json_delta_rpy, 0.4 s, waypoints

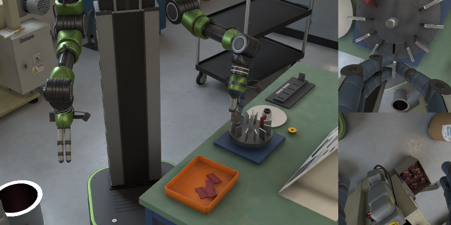R 397 -282 73, 27 -5 -96, 96 -9 27, 126, tips 0 -75 146, 12 74 147, -12 74 147. L 376 309 130, -8 5 -100, 80 -59 -9, 0, tips 0 8 145, 12 -7 147, -12 -7 147. Base. Camera 1739 -213 1084, -82 17 -55, 21 98 0

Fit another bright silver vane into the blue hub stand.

{"right": {"position": {"x": 0.3, "y": 0.4, "z": -0.1}, "rotation": {"roll": 0.0, "pitch": 0.7, "yaw": 0.2}, "index": {"index_x": 0.0, "index_y": -0.1, "index_z": 0.0}, "middle": {"middle_x": 0.0, "middle_y": -0.1, "middle_z": 0.0}}, "left": {"position": {"x": 0.0, "y": 0.8, "z": -5.2}, "rotation": {"roll": 0.0, "pitch": -0.2, "yaw": 0.0}, "thumb": {"thumb_x": 0.0, "thumb_y": -14.9, "thumb_z": -7.5}, "index": {"index_x": 0.0, "index_y": 12.0, "index_z": -5.1}, "middle": {"middle_x": 0.0, "middle_y": 13.0, "middle_z": -6.0}}, "base": {"forward": 0.2, "left": -0.3, "turn_left": 0.0}}
